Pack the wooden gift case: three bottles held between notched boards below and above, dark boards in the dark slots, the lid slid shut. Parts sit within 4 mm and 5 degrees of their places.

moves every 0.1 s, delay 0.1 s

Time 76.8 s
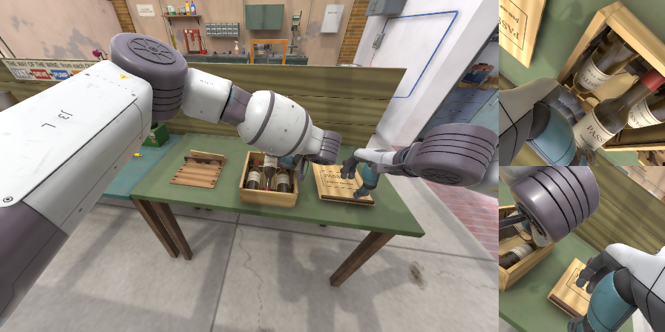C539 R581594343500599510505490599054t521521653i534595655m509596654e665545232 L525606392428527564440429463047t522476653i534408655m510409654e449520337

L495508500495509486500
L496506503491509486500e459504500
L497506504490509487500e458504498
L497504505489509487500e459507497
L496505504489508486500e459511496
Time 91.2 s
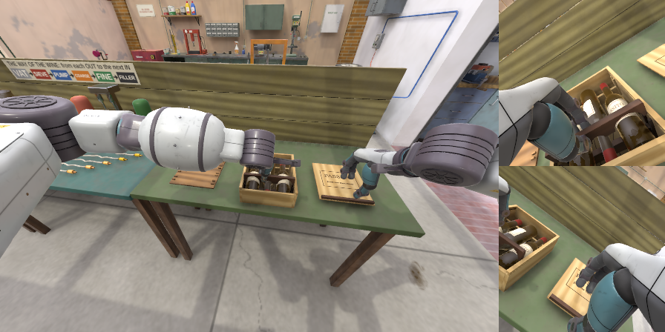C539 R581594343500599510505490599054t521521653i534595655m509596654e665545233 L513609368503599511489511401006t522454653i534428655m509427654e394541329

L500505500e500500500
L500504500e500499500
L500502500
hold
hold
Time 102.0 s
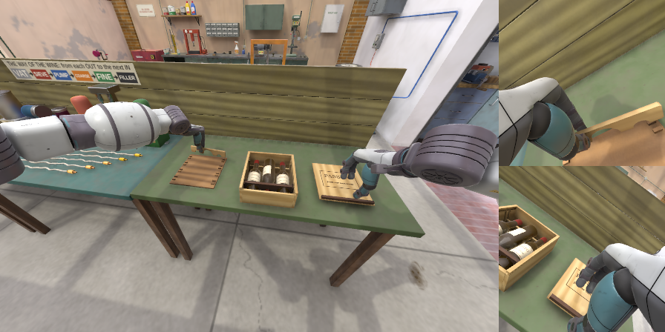C539 R581594343500599510505490599054t521521653i534595655m509596654e665545233 L438617434501600507492507401000t521452653i524430655m509446584e369542313

L540470485499497501500m500500496e511484508
L545474485500497501500e514487510
L546480484500497500500m500499498e516490512
Re500500500 L547489482499497500500e518495513
L549492482499497500500e523494515
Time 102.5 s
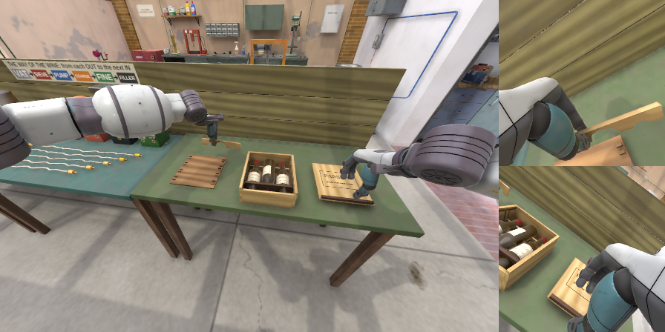C539 R581593343500599510505490599054t521521653i534595655m509596654e665544233 L460603426501600507497507400000t521452653i524430655m509445579e376535318

L551495482500498500500e527495517
L551501481500498500500e528498517
L551502482e528500516
L552499482500499500500e532500517
L550500482500498501500e533498516
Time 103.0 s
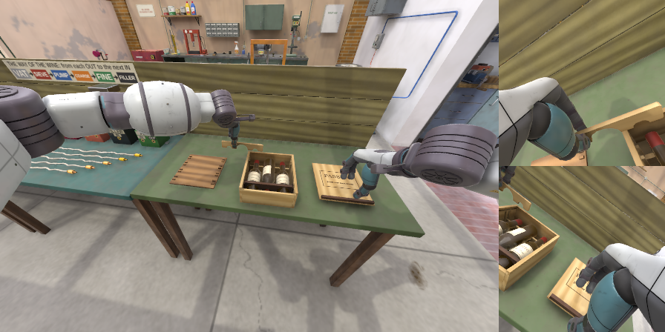C539 R581594343500599510505490599054t521521653i534595655m509596654e665544233 L487602416500600507501507400000t521452653i524430655m509445579e390535327

L548501482e533500515
L543501484500499500500e531500513
L537502486e526500510
L528502490e520500507
L519503493
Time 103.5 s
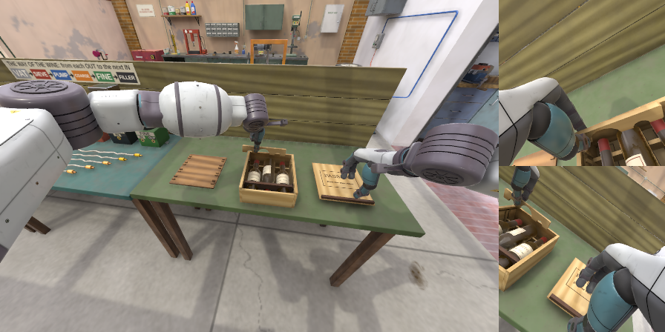C539 R581594343500599510505490599054t521521653i534595655m509596654e665544233 L510603408500600507503507400000t521452653i524430655m509445579e405534333

L510504496
L505503498
L502502499
Lt504482493i504520492
L500501500500499500500
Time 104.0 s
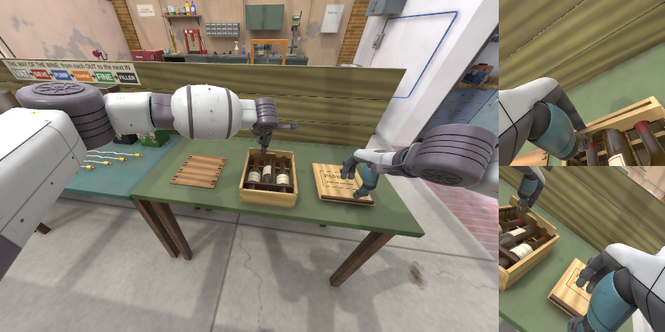C539 R581594343500599510505490599054t521521653i534595655m509596654e665544233 L514605406500600507503507400000t521452653i524430655m509445579e408535334

hold
hold
hold
hold
L499500499501499500500
L499500499501498500500
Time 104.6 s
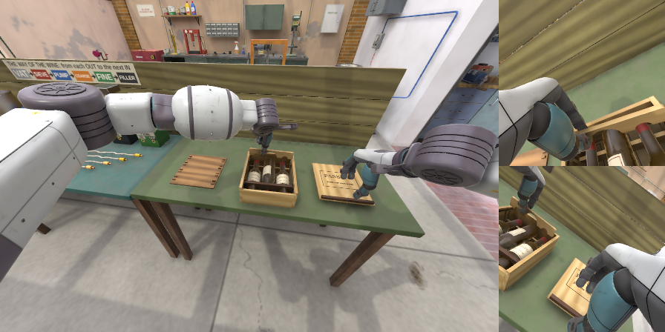C539 R581594343500599510505490599054t521521653i534595655m509596654e665544233 L514605406500600507504507400000t522452653i526431655m509445579e408536334

L499501499501497500500
L500502499501497500500
L500504499501498500500
L500507500
L500510500501499501500
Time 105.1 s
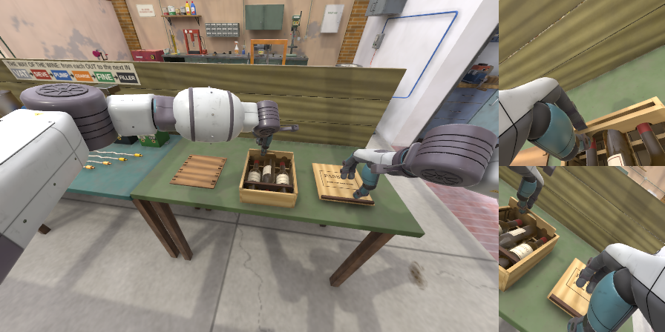C539 R581594343500599510505490599054t521521653i534595655m509596654e665544233 L513606406500600509508509401000t522452653i526431655m509445579e409537334

L500511500
L500511499500500500500e502504501
L500509500e500501500
L500506500
L500503500
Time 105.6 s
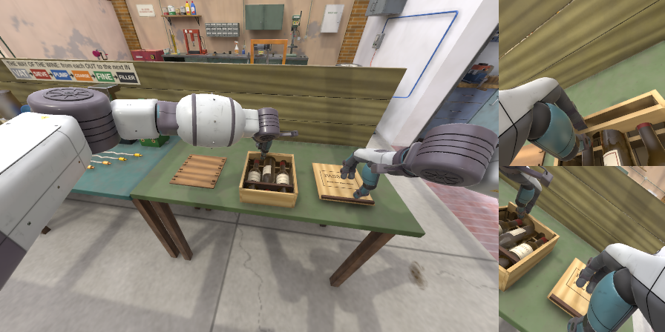C539 R581594343500599510505490599054t521521653i534595655m509596654e665544233 L513611406499600509509509401000t522452653i526431655m509445579e409538334

hold
L500501500
hold
Lt504481493
hold
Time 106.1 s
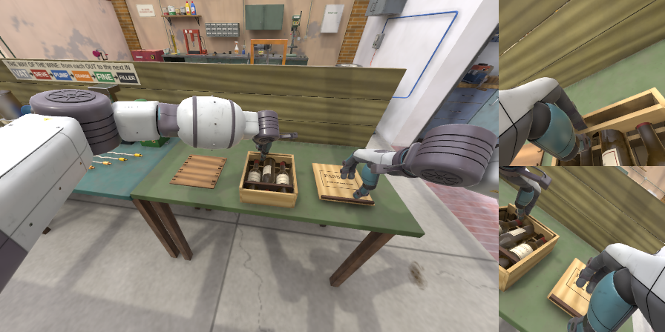C539 R581594343500599510505490599054t521521653i534595655m509596654e665544233 L513612405499600509509509401000t522452653i526431655m509445579e409539334

hold
L501501500
L501504500
L501509500501500500500
L500513500
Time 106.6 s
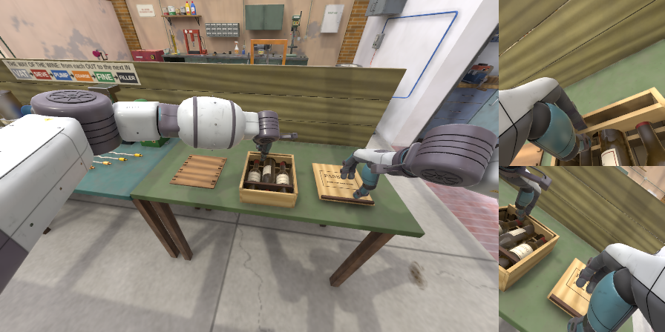C539 R581594343500599510505490599054t521521653i534595655m509596654e665544233 L514613406499600509509509401000t523452653i526431655m509445579e410540335

L500515499502500500500
L500515499503499499500
L500511499503499499500
L500506500502500500500
L500503500
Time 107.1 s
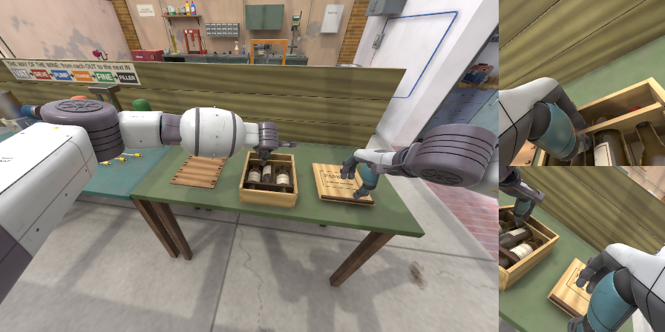C539 R581594343500599510505490599054t521521653i534595655m509596654e665544233 L514620405500599513510513401000t523452653i526431655m509445579e410544334

Lt505481494
hold
L500500500
Lt504486495i501515494
Lt501495498i500505498
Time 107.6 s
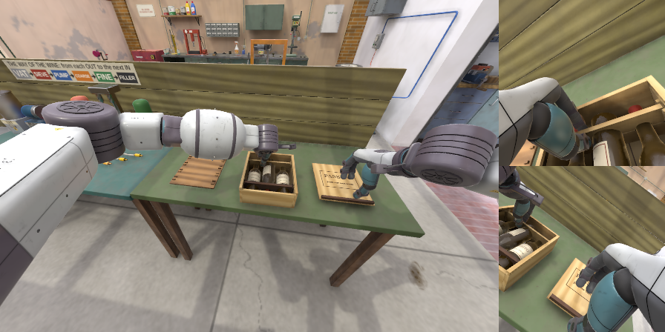C539 R581594343500599510505490599054t521521653i534595655m509596654e665544233 L514620405499599514510514401000t523452653i526431655m509445579e410545335

Lt500501500i501500500
Li501500500
Lt500501500i500499500
hold
Lt501503500i500498500
Lt501507499i499494499m500501504
Lt500506500i498495500m500501508
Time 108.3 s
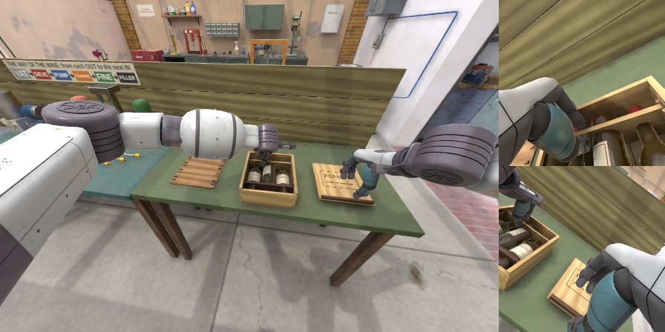C539 R581594343500599510505490599054t521521653i534595655m509596654e665544233 L514620405499599514510514401000t523456653i526427655m509445579e410545335

Lt499503500i498497500m500502509
Lm500500508
L500497500t499500500m500499506e499495500
L500493500i499500500m500500503e499493500
L500486500m500500502e499491500
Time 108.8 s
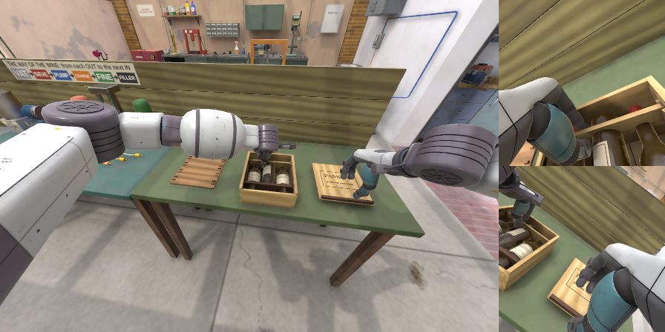C539 R581594343500599510505490599054t521521653i534595655m509596654e665544233 L514619405500599514510514401006t522461653i524423655m509446591e410543334

L500480500e497489499
L500475500499500500500e497486499
L500472500498500500500e498483499
L500469501497500501500
L501469501
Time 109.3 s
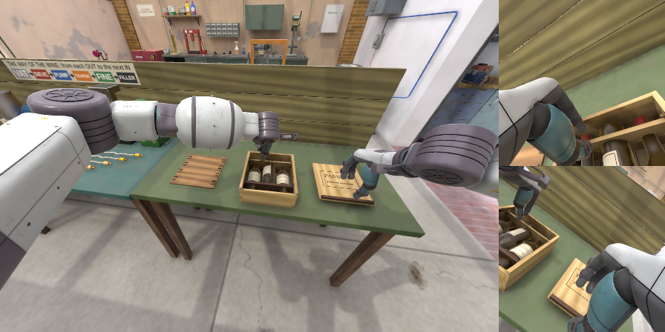C539 R581594343500599510505490599054t521521653i534595655m509596654e665544233 L513608405499599512510512401005t522461653i523423655m509446592e409536334

L501476500498500500500
L500485500498500500500
L499493501
hold
hold
